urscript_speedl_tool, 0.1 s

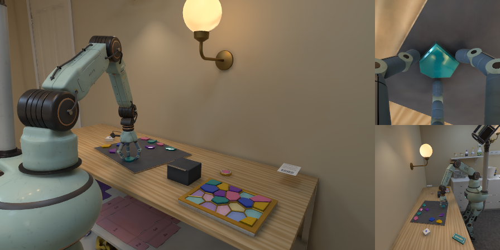R -302 464 1185, 0 100 0, 63 0 77, 58, tips 0 -37 146, 32 19 147, -32 19 146. Base. Camera 493, 1 23 97, 100 -2 0

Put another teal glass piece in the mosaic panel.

speedl(in_tool([-0.001, 0.000, 0.011, 0.00, 0.00, 0.00]), a=5)
rq_move(163)
set_thumb([0.000, 0.013, 0.000])
set_index([-0.011, -0.016, 0.000])
set_middle([0.000, 0.000, 0.000])
set_base([0.000, 0.000, 0.00])
